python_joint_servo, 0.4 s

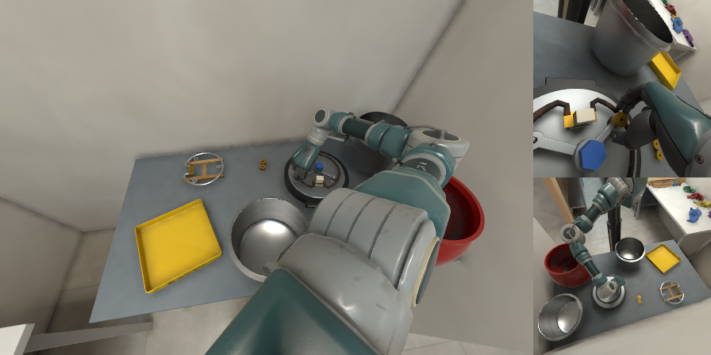R joints -28 69 12 79 110 -83 -116, 287 -486 97, 0 0 -100, -2 100 0, 35, tips 14 22 124, 23 72 125, 6 72 126, -10 40 66, -21 39 60. Torso joints 773. Base. Head -48 56. Camera 99 -60 733, 37 -41 -83, -74 -67 0
arm.servo_j([-0.494, 1.211, 0.206, 1.372, 1.917, -1.454, -2.017])
arm.gripper.move(0.035)
arm.move_thumb(0.014, 0.022, 0.124)
arm.move_index(0.023, 0.072, 0.125)
arm.move_middle(0.006, 0.072, 0.126)
arm.move_ring(-0.010, 0.040, 0.066)
arm.move_little(-0.021, 0.039, 0.060)
torso.move(0.773)
base.move(0.000, 0.000, 0.000)
head.move(-0.838, 0.976)

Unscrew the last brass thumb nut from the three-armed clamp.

arm.servo_j([-0.876, 0.944, 0.641, 1.655, 1.760, -0.986, -1.228])
arm.gripper.move(0.034)
arm.move_thumb(0.016, 0.022, 0.124)
arm.move_index(0.024, 0.072, 0.126)
arm.move_middle(0.006, 0.072, 0.125)
arm.move_ring(-0.010, 0.041, 0.066)
head.move(-0.837, 0.976)
